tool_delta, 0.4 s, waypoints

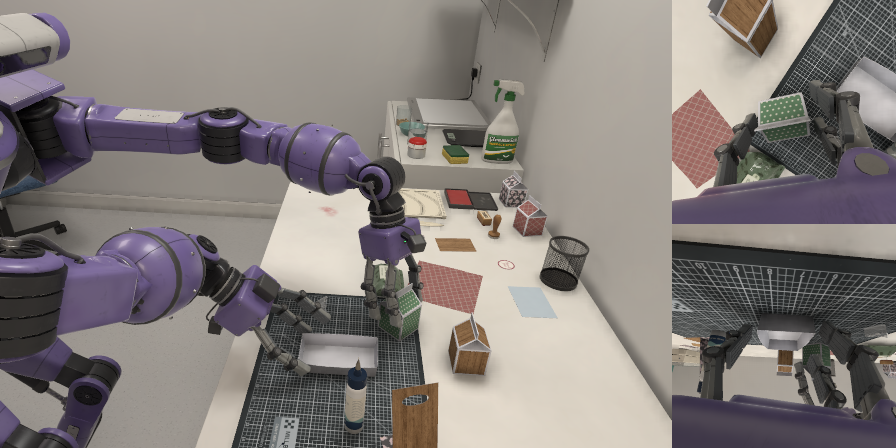R -35 598 627, 74 67 -3, 15 -12 98, 90. L 142 576 718, 21 95 -22, -74 0 -68, 80. Camera 638, 1 49 87, 100 -3 0

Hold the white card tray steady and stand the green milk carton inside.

R500500500500500500481 L500500499500500500474
